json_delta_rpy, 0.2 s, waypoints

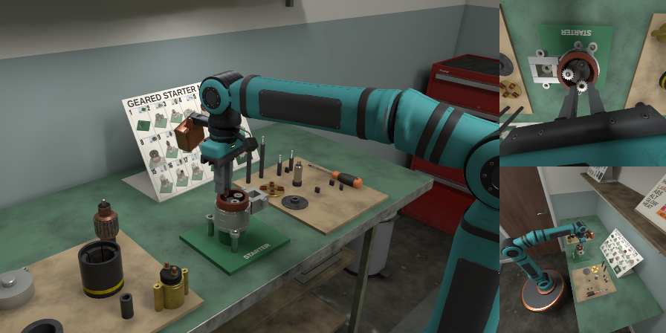R 596 17 152, 0 0 -100, -8 100 0, 20. Base. Camera 8 739 654, 52 -73 -44, -80 -59 4

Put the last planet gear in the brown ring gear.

{"arm": {"position": {"x": 0.2, "y": 0.5, "z": -7.5}, "rotation": {"roll": 0.0, "pitch": -0.1, "yaw": 0.0}, "grip": 0.09}, "base": {"forward": 0.0, "left": -0.2, "turn_left": 0.0}}
